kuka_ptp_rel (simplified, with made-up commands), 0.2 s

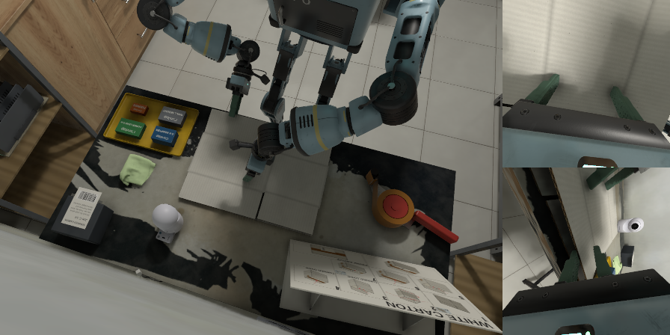R joints 85 36 -125 129 -20 -89 23, 391 -133 794, 84 13 -52, 51 8 85, 28. L joints 104 12 -114 75 94 -48 -20, 530 3 778, 4 -27 -96, -99 -14 0, 96. Torso joints 441. Base. Camera 901 201 1727, -35 -19 -92, -43 90 -2

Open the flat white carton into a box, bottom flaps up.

R: PTP_REL {A1 -2.14, A2 0.17, A3 1.56, A4 -2.43, A5 -4.12, A6 0.67, A7 -0.26}
R: GRIP(24.8)
L: PTP_REL {A1 0.02, A2 0.02, A3 -0.07, A4 0.12, A5 -0.11, A6 0.06, A7 0.17}
L: GRIP(96.3)
